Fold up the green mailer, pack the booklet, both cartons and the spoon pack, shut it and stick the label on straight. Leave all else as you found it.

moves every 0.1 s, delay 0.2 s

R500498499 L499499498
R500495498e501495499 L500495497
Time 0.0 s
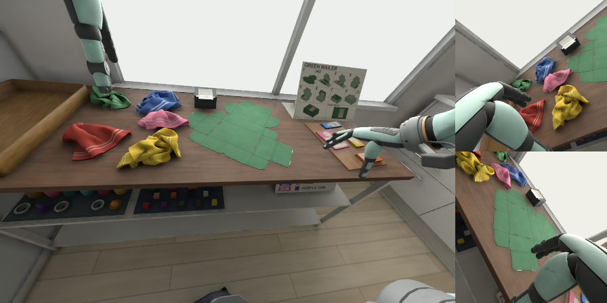C545 R580560313500600500458500591080t513490603i518589604m503590605e636545242 L464520303500600500543500409081t513510603i518411604m503410605e418485232 E474530

R500487497501500500500e502483496 L501486496501500500500e503489497
R500478496e503472495 L501477495e505479494
R500473496501500500500e503467498 L501472495e507475494
R500472497e503468500 L500472497e507476495
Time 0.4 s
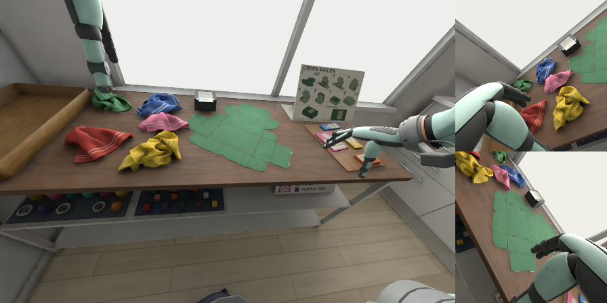C544 R579560316500600501457499590080t513490603i518589604m503590605e635544243 L463520305500600501543501410081t513510603i518411604m503410605e418485232 E474530

R499476499e503472502 L498478500e505479497
R499480501e503475502 L498482501e504480498
R499481501e503476503 L498482501e504480498
R499482500e503477503 L498483501e504480498
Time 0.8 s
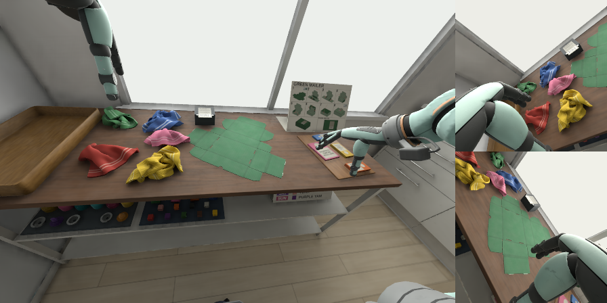C541 R575562323500600501457499590080t513490603i518589604m503590605e633543251 L459522311500600500543500410081t513510603i518411604m503410605e417487236 E474530

R499487499500500500500e502480503 L499489500500500500500e503483500
R499495499499500500500e501490503 L499496500e501492502
L498500500e500500502
hold
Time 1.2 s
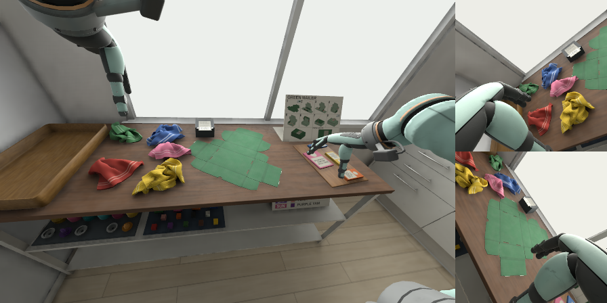C539 R572568329500600500456500590080t513490603i518589604m503590605e632546258 L456528317500600500544500410081t513510603i518411604m503410605e416490241 E474530

R499497500 L499498500
hold
B500499499
B503493495
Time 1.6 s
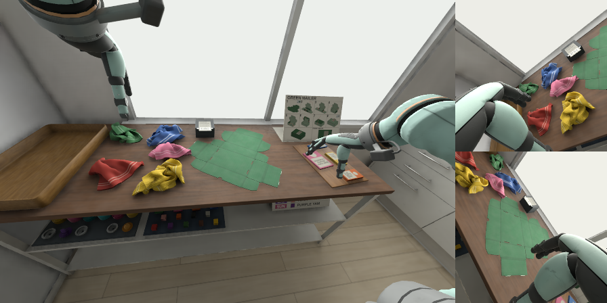C539 R572567328500600499456500590080t513490603i518589604m503590605e632545257 L456528317500600500544500410081t513510603i518411604m503410605e416490240 E474530

B507483487
B512472479
B516461472
B519452466
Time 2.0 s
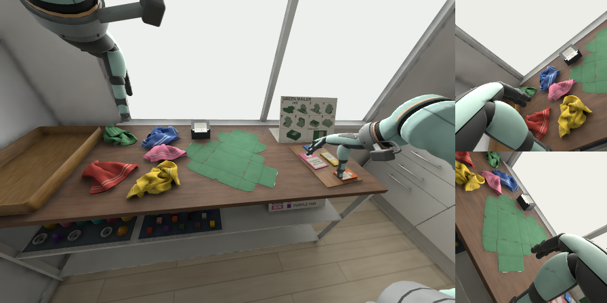C539 R573567329500600500456500590080t513490603i518589604m503590605e633546260 L456528318500600501544500410081t513510603i518411604m503410605e418491242 E474530

B521446461
L503497497500500500500 B522443458
L501497496 B522442457
B522443458
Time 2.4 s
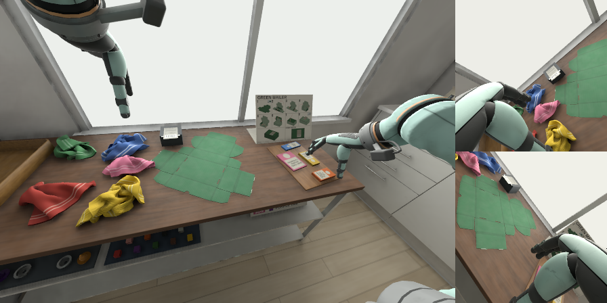C539 R573567328500600499456500590080t513490603i518589604m503590605e632546257 L456528317500600500544500410081t513510603i518411604m503410605e416490239 E474530

B521447461
B518453465
B515461471
B512471479
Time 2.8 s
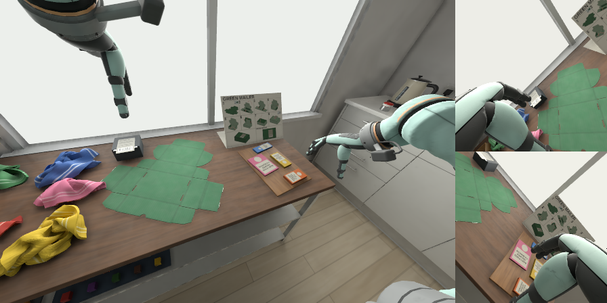C539 R572568328500600499456500590080t513490603i518589604m503590605e631545256 L456528317500600500544500410081t513510603i518411604m503410605e415490238 E474530

B508482487
hold
hold
hold
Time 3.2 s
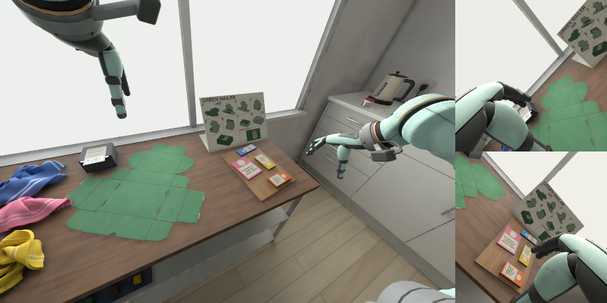C539 R572567328500600499456500590080t513490603i518589604m503590605e631545256 L455528316500600500544500410081t513510603i518411604m503410605e414490238 E474530

hold
hold
hold
hold
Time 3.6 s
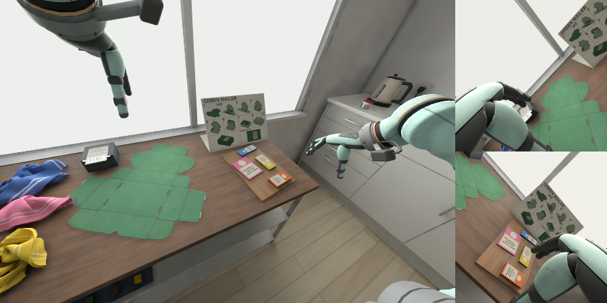C539 R573567329500600500456500590080t513490603i518589604m503590605e632546257 L456528317500600500544500410081t513510603i518411604m503410605e416490240 E474530

hold
hold
E510510
E535533
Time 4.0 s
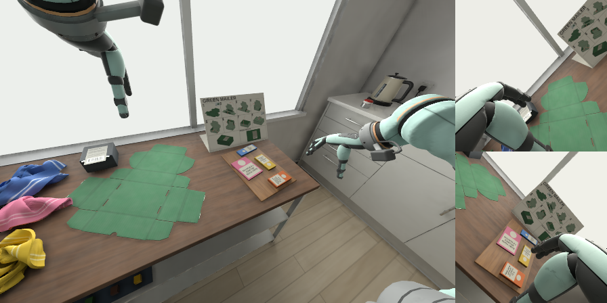C539 R573567328500600500457500590080t513490603i518589604m503590605e632545257 L456527317500600500543500410081t513510603i518411604m503410605e416490240 E474530

E566562
L500499499 E589582
E592585
E572567
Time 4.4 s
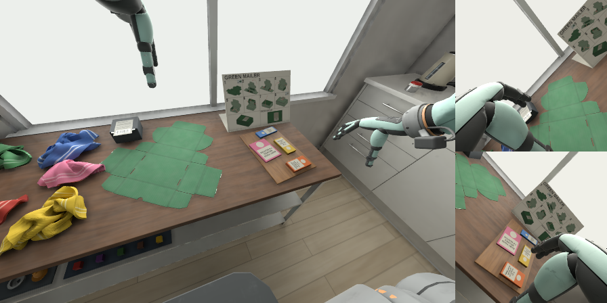C552 R593563313500600500478500597080t513490603i518589604m503590605e635541230 L477523327500600500522500403081t513510603i518411604m503410605e420486261 E487542

hold
hold
hold
hold
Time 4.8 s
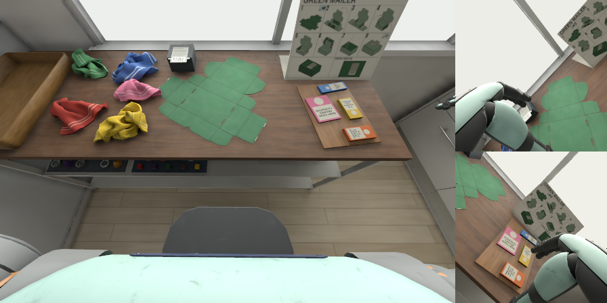C566 R610559292500600500502500600080t513490603i518589604m503590605e631537202 L501520334500600500498500400081t513510603i518411604m503410605e430482283 E501555

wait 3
R500499499
R502500499500501501500
R505503500501503502500e501509500
R510507501501505503500e501515502
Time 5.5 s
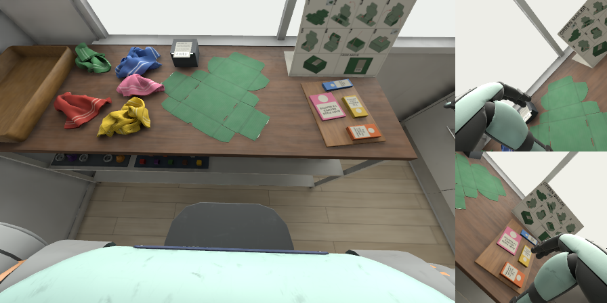C566 R611559291499600500502500600080t513490603i518589604m503590605e631538201 L502519334500600500498500400081t513510603i518411604m503410605e431482284 E502555

R514511503501507504500e502522502
R515517505501508506500e502529504
R515523508501508507500e502533508
R513531512500508509500e500539513
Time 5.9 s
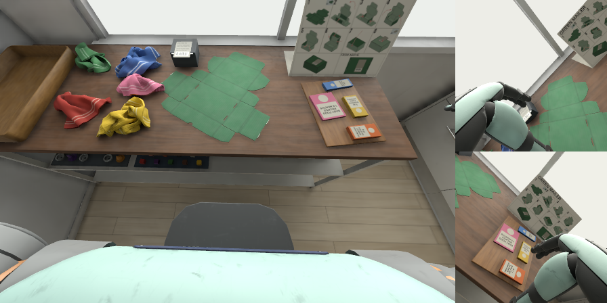C566 R617566294492600502513500599080t513490603i518589604m503590605e631548202 L502520334500600500498500400081t513510603i518411604m503410605e431482284 E502555

R507537517499508510500e499543520
R499541524498507510500e497545526
R487544531497504510500e494547535
R474546537496500510500e490548545
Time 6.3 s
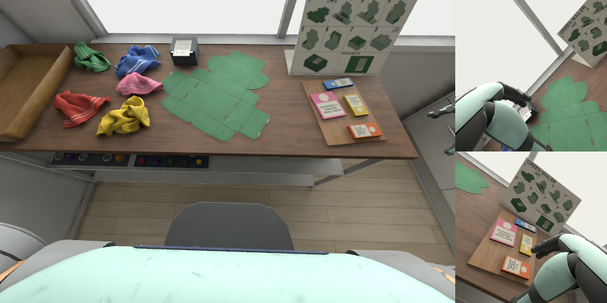C566 R620579299479598501523503597080t513490603i518589604m503590605e631565209 L502519334500600500498500400081t513510603i518411604m503410605e431482283 E502555

R461544543496497508500e486545553
R448539548495494506500e482538559
R436532550495492503500e477530565
R428523548497489499500e473522566
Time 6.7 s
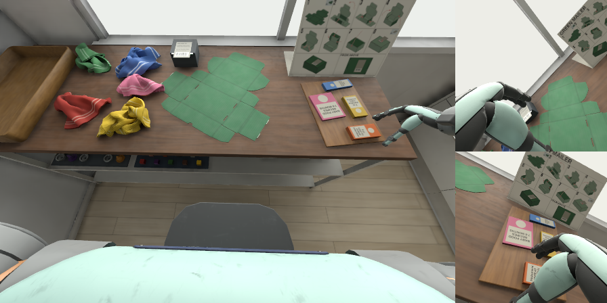C566 R606600317465594493520514597080t513490603i518589604m503590605e625584233 L502519334500600500498500400081t513510603i518411604m503410605e430482284 E502555

R424514543498487496500e471513565
R424506537500487493500
R428500532502487490500
R434496526503488489500e469492552
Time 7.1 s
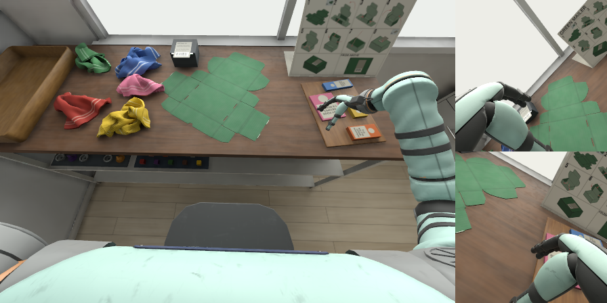C566 R575610337470594481503521598080t513490603i518589604m503590605e613590261 L502520334500600500498500400081t513510603i518411604m503410605e431482283 E502555

R442492520504489489500e472487545
R452490515505490489500e475486537
R462491510505492490500e478487529
R471492507504494493500e483489521
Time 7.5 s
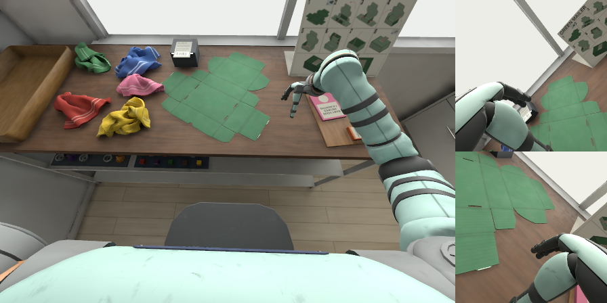C566 R549609348490598481489518598080t513490603i518589604m503590605e600584281 L502519333500600500498500400081t513510603i518411604m503410605e431482283 E502555

R482493504503496495500e488492513
R491496501e494496506
hold
hold
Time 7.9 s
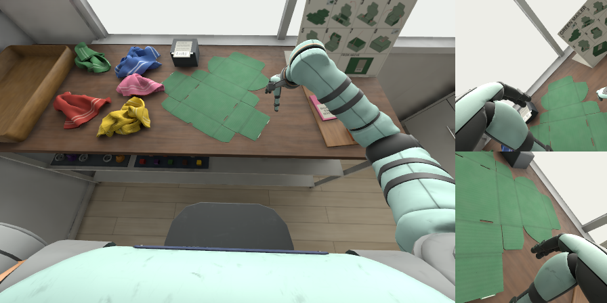C566 R538607351503599486483514597080t513490603i518589604m503590605e595581288 L502519333500600500498500400081t513510603i518411604m503410605e431482283 E502555

hold
hold
hold
R499496498
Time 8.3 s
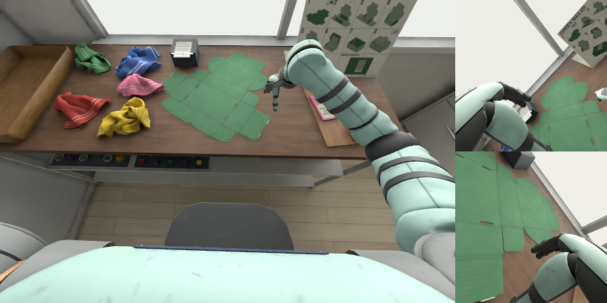C566 R538607351502599486483514597080t513490603i518589604m503590605e595581288 L502519333500600500498500400081t513510603i518411604m503410605e431482283 E502555

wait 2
R500498499
L500499498
L504502497497501497500
L509507495494502494500
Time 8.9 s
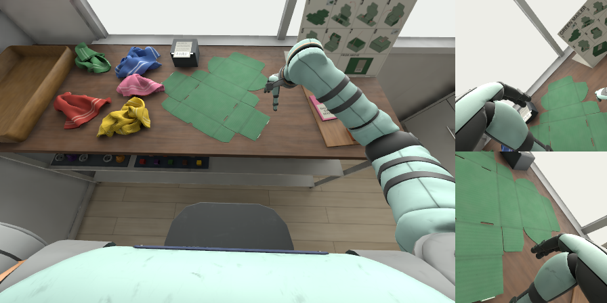C566 R538606351502599486483514597080t513490603i518589604m503590605e595580288 L502520333501600499498499400081t513510603i518411604m503410605e431482283 E502555

L515511493490503490500e500510510
L521513490486504485500e499512512
L527513486482504480500e497517516
L531511482478504476500e496522519
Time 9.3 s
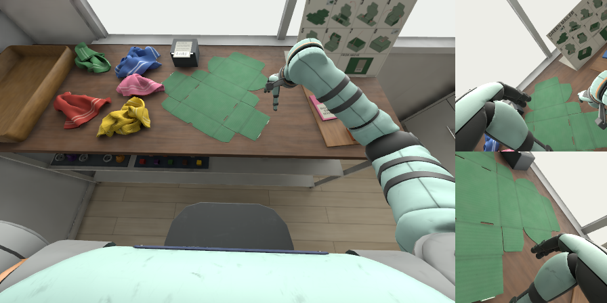C566 R538606351502599486483514597080t513490603i518589604m503590605e595581288 L511525329518597481491483402081t513510603i518411604m503410605e431486287 E502555

L534506481474503471500e495527522
L536496482470500467500e494532523
L535485485465496463500e493536523
L530475493461493460500e491540522
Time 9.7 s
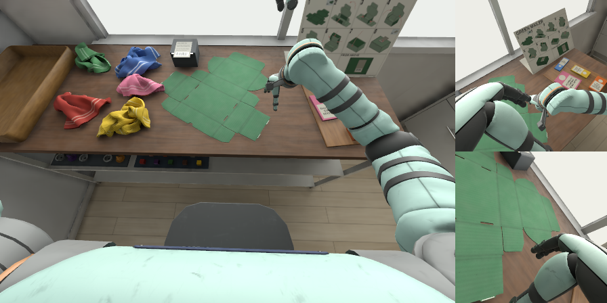C566 R538606351502599486483514597080t513490603i518589604m503590605e595580288 L528525320555565447474453416081t513510603i518411604m503410605e429496295 E502555

L522464506456489457500e490544521
L510457524451484457500e489548519
L494457545447480457500e487552516
L478465565444477458500e487555513
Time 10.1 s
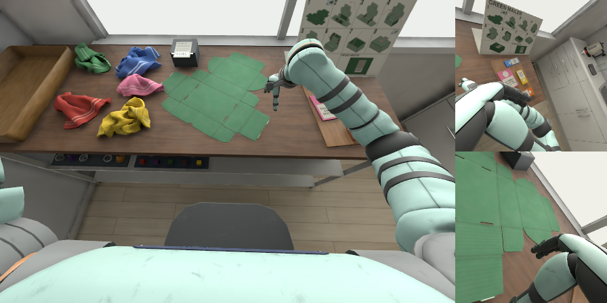C566 R538606351502599486483514597080t513490603i518589604m503590605e595581288 L537510324581491441452431445081t513510603i518411604m503410605e425513303 E502555

L461481583440475460500e487556509
L446505594437474463500e486558504
L434533596435474466500e486558500
L426560589434475467500
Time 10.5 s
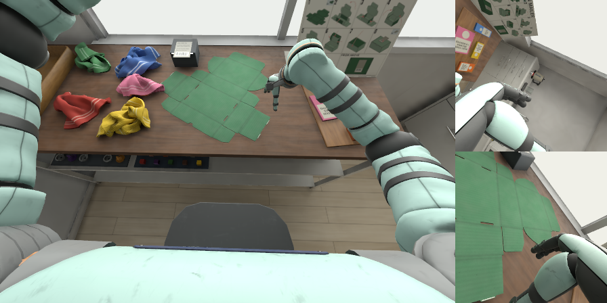C566 R538606351502599486483514597080t513490603i518589604m503590605e595580287 L521500361561422514424437484081t513510603i518411604m503410605e419535307 E502555

L422582577433477468500
L416595562431480465500e486549487
L411599545431481459500e486547484
L413600526435482455500e485542481
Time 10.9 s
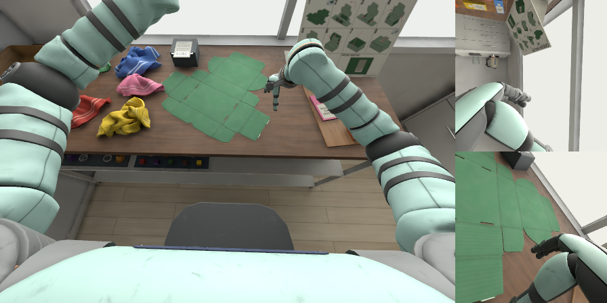C566 R538606351502599486483514597080t513490603i518589604m503590605e595581287 L480540401504476597401485500081t513510603i518411604m503410605e412557303 E502555

L421595507440482455500e486536480
L434585491447484457500e488531480
L447573481454485460500e489527480
L457560477461487464500e491522482
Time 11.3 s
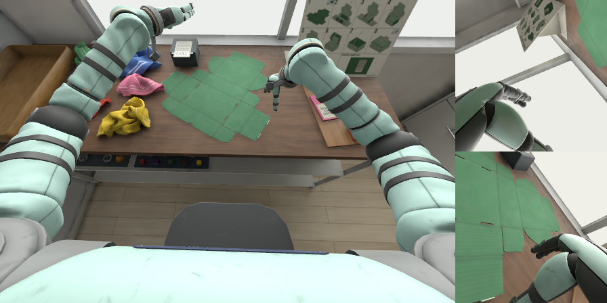C566 R538606351502599486483514597080t513490603i518589604m503590605e596580287 L451579403493554584410534471081t513510603i518411604m503410605e405574294 E502555

L466547476468490469500e492517484
L475534478475492475500e494513487
L481523481481493481500e496510490
L487514486487495487500
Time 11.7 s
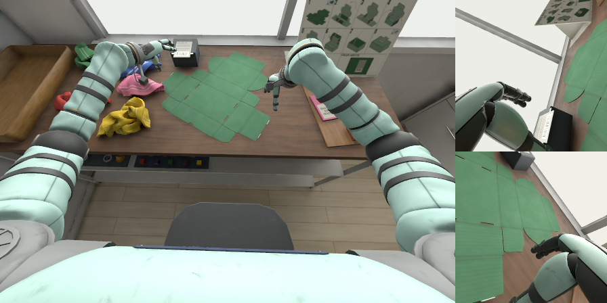C566 R538606351502599486483514597080t513490603i518589604m503590605e596580287 L436602392518586548439548437081t513510603i518411604m503410605e400582286 E502555

L494507492493498493500
L498502496
L500498498500500500500
hold
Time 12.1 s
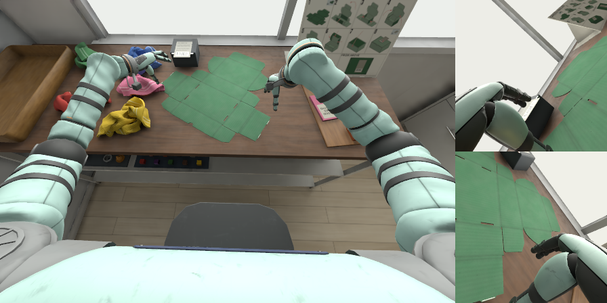C566 R538606351502599486483514597080t513490603i518589604m503590605e596580288 L433607388527588538448547428081t513510603i518411604m503410605e399584283 E502555

L501498499
hold
hold
L501497498
L502496498
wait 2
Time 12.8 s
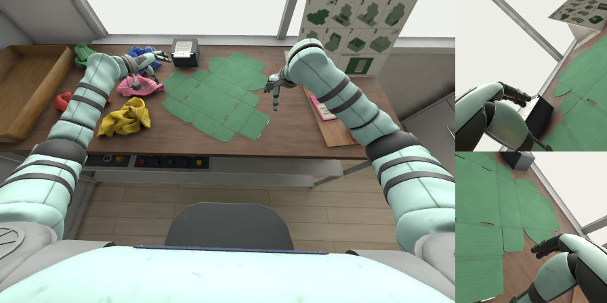C566 R538606351502599486483514597080t513490603i518589604m503590605e596581288 L433607387527588538448547428081t513510603i518411604m503410605e399584283 E502555

R500518499 L500515498
R500538499 L499533499
R499544499501499500500 L499537499500499499500
R499541499 L499533499
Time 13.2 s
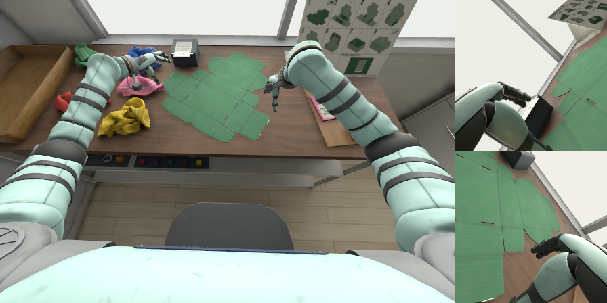C566 R538615351502599486483514597080t513490603i518589604m503590605e595585285 L433614388527588538448547428081t513510603i518411604m503410605e401587283 E502555

R499531498 L500525499
R500520497 L501516500
R500509497 L501507500
hold
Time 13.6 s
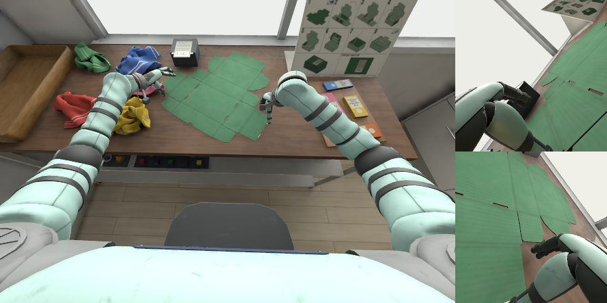C566 R537629351503599486482514597080t513490603i518589604m503590605e593591281 L433625388528588539449548428081t513511603i518411604m503410605e406590283 E502555

hold
Rm500497501
R499503500m500497502
R494502498498498499500 L503504503
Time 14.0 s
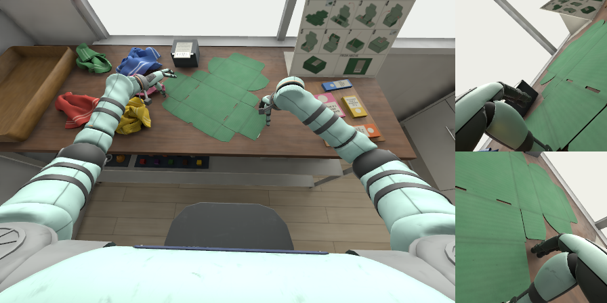C566 R537629352502599488482512598080t513490603i518589604m503591604e593591282 L432625389527589538449546428081t512510603i518411604m503410605e407590285 E502555

R491501497 L507503506t501501500
R494501498m503497502 L515503502
R502502500m503496502 L522503495t501495502
R512502498498502501500 L525503491t505492503
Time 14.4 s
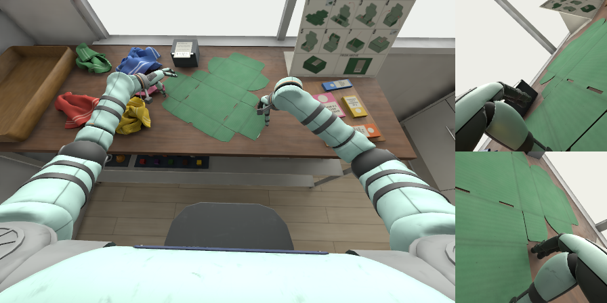C566 R535629351503599489481512597080t513490603i518589604m501591605e592591283 L434625390526589537449546427081t511517601i518411604m503410605e408590287 E502555

R520503496498504501500m502497501 L526504490502499498500t508492504
R526503495498505500500 L527504486501497498500t511492504
R527504495498506500500 L527505480501494498500t514493504
R521503498497505500500 L520505471501492498500t515495503
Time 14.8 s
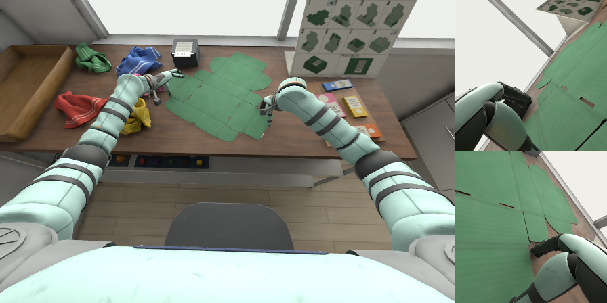C566 R543629350502599489485511598080t513490603i518589604m506591605e597591279 L445625386525589538450545426081t504511602i518411604m503410605e407593283 E502555

R514503500497503499500m498496501 L512504465501490498500t516498502
R510503501498503499500m498496501 L507503463501489498500t516503500e507533459
R507503502m497496501 L505503462501488498500t514507499
R505502502 L504503461501487498500t511509497
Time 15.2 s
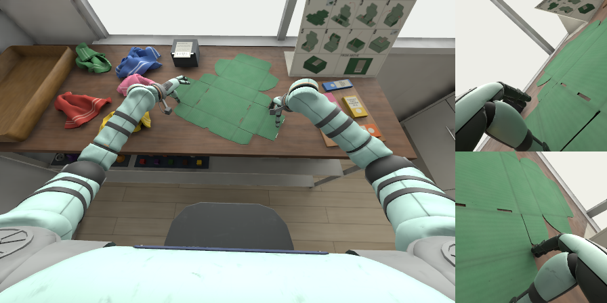C566 R548629350501599489489511599080t513490603i517589604m507590605e600591277 L450626374520589541459546421078t511501606i518411604m503410605e406603269 E502555

R505502502m497498501 L504503461501487499500t507511497
R503502502498501500500m496499501 L505502462501487499500t504512496
R502502502 L506502462501487500500t502513496
R501502502m496501501 L507502463501488500500t501514495
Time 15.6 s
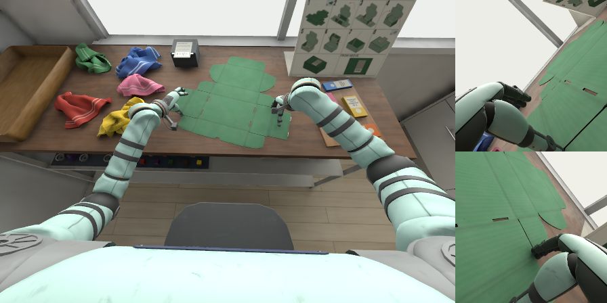C566 R550629351501599488491512599080t513490603i518589604m505587605e600590278 L451626358514589544474546415080t520503606i518411604m503410605e415615250 E502555

R502502502m497502500 L507502466500489500500t500514495e525512463
R503502501498501500500i501501500m498504500 L509502471500495500500t498514495e508505473
R504502500 L511502477501500500500t500513495e498501480
Rm499505500 L508502487t500511496e498500488
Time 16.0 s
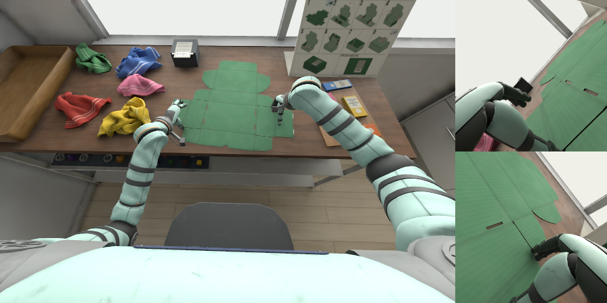C566 R550629352501599488491512599080t513490603i518589604m503586606e600590278 L455625341507589546488546412081t517510604i518411604m503410605e424620236 E502555

L503503495501501500500t500509496e499500495
Rm499505500 L501503499
Lt500508497
Rm499505499 B499499500
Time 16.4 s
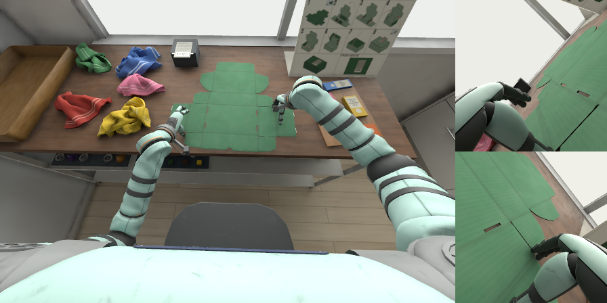C566 R551629352501599488491512599080t513490603i518589604m503587606e600590278 L457625338507589546486546412081t514512603i518411604m503410605e424620233 E502555

Ri499501500m499506499 B491496500
B478490500
Lt502510496 B465484500
R504500494498501500500 B458481500
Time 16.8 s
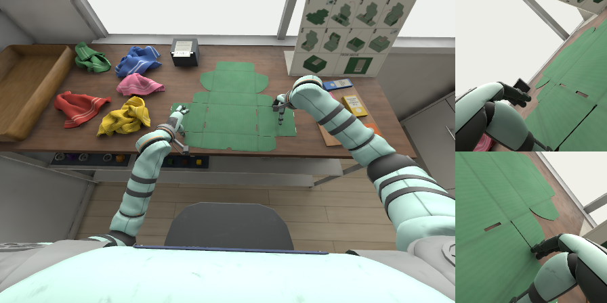C566 R551629352501599488491512599080t513490603i518591604m504593604e602589274 L457625337508589545486546412081t511507604i518411604m503410605e425620230 E502555

Ri499497501m500493502 Lt507515495 B458481500
Ri499497501m500492502 Lt507511496 B465484500
Ri500497501m501492502 Lt505505498 B478490500
Rm501493502 Lt504501500
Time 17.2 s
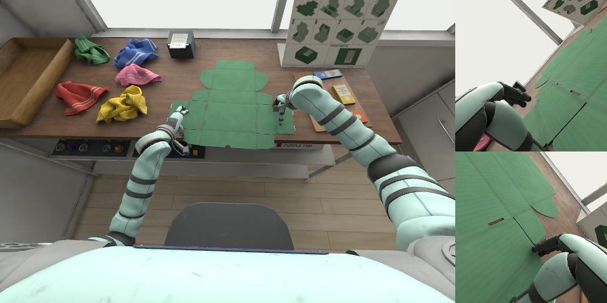C566 R551629353501599488492512599080t513489603i517590604m502595604e600590278 L456625338507588546486547413081t512518600i518411604m503410605e423620232 E502555

Ri501499500m501494501 Lt502497501
Ri500501500m502494501 Lt501495502
Lt500495502
Ri502505499 Lt498494502
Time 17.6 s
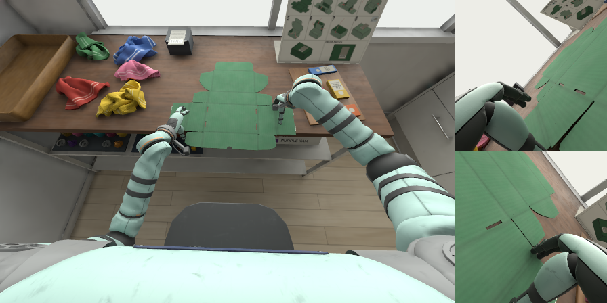C566 R551628352501599487492513599080t513490603i517585605m502588606e600589278 L457626338507588546486547413081t516518600i518411604m503410605e424620232 E502555

Rm502499501 Lt497494502
Ri501503499 Lt497495502
Ri501503499m501498501
hold
